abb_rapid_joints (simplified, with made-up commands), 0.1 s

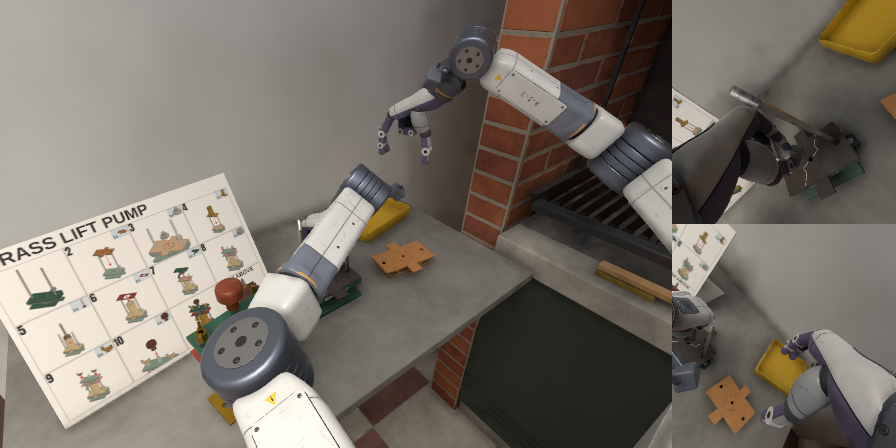R joints 100 44 -68 80 -102 85 -160, 653 -253 299, 0 0 -100, 97 25 0, 82, tips 15 -2 124, 23 95 126, 6 95 125, -10 40 66, -21 39 59. L joints 83 0 -75 66 41 -89 57, 669 -59 110, 0 14 -99, -100 1 0, 2, tips 15 -34 124, 17 -58 125, 6 -44 68, -10 -40 60, -21 -40 55. Torso joints 586. Base. Camera 156 277 592, 68 -48 -55, -59 -81 -3
T_ROB_R: MoveAbsJ [99.5,43.8,-67.9,79.6,-101.8,85.2,-160.0], v10, fine, tool0;
T_ROB_R: g_MoveTo 81.7;
T_ROB_R: Set_thumb [15.1,-1.8,124.3];
T_ROB_R: Set_index [23.3,94.9,125.5];
T_ROB_R: Set_middle [6.1,94.9,125.0];
T_ROB_R: Set_ring [-9.6,39.9,66.1];
T_ROB_R: Set_little [-20.9,38.9,59.4];
T_ROB_L: MoveAbsJ [82.9,-0.3,-74.8,65.8,41.2,-88.8,57.4], v10, fine, tool0;
T_ROB_L: g_MoveTo 1.7;
T_ROB_L: Set_thumb [15.2,-34.2,124.3];
T_ROB_L: Set_index [16.9,-57.9,125.4];
T_ROB_L: Set_middle [6.2,-43.9,67.9];
T_ROB_L: Set_ring [-10.0,-40.0,60.1];
T_ROB_L: Set_little [-21.4,-39.9,54.7];
Set_torso [586.5];
Set_base [0.0,0.0,0.0];

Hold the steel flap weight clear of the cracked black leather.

T_ROB_R: MoveAbsJ [99.4,43.9,-67.9,79.8,-101.8,85.0,-159.9], v10, fine, tool0;
T_ROB_R: g_MoveTo 81.4;
T_ROB_R: Set_thumb [15.2,-1.7,124.7];
T_ROB_R: Set_index [23.4,95.1,125.7];
T_ROB_R: Set_middle [6.1,95.3,125.4];
T_ROB_R: Set_ring [-9.6,40.0,66.1];
T_ROB_R: Set_little [-21.2,38.9,59.6];
T_ROB_L: MoveAbsJ [88.4,-1.1,-72.1,64.1,44.7,-92.2,54.8], v300, fine, tool0;
T_ROB_L: g_MoveTo 0.1;
T_ROB_L: Set_thumb [16.9,-48.1,119.8];
T_ROB_L: Set_index [18.7,-43.8,120.1];
T_ROB_L: Set_middle [6.2,-43.9,65.3];
T_ROB_L: Set_ring [-10.0,-41.0,57.5];
T_ROB_L: Set_little [-21.2,-40.4,53.7];
Set_torso [588.1];
